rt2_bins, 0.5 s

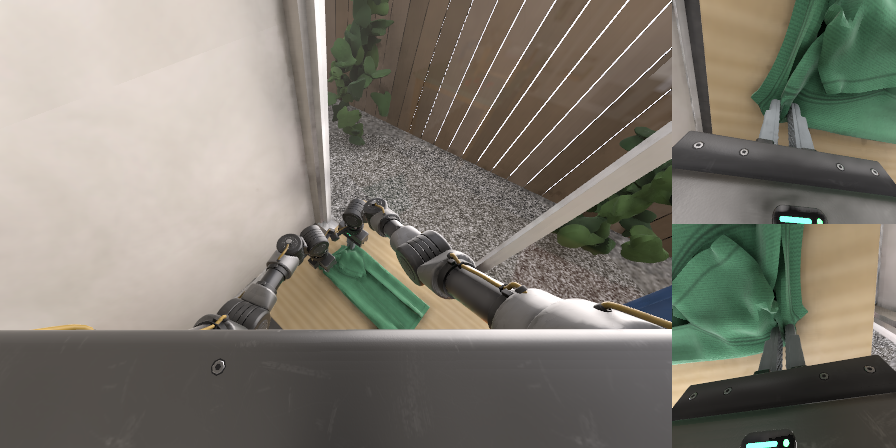R 530 -62 16, -8 2 -100, 68 73 -4, 6. L 439 44 16, -2 -11 -99, -68 -73 10, 12. Base. Head 0 58. Camera 118 0 839, 53 0 -85, 0 -100 0

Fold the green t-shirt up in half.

0 128 128 128 128 128 128 244 127 127 128 127 131 128 242 128 128 128 128 128
